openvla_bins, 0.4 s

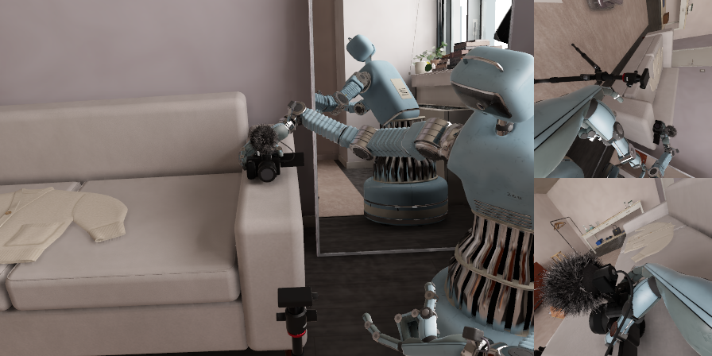R -17 -68 1622, 15 75 -64, -96 26 7, 108, tips 16 24 126, 25 151 127, 7 153 126, -11 156 122, -27 152 106. L 263 244 919, -3 -73 69, 67 -53 -53, 76, tips 17 -24 126, 26 -170 121, 6 -63 69, -9 -58 62, -21 -58 57. Camera 1296, -6 -90 -43

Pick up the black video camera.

128 128 128 128 128 128 222 128 144 131 127 112 131 128 118 129 128 124 129 128 126 128 128 128 128 128 128 128 178 128 128 128 128 128 128 128 128 128 128 128 128 128 128 128
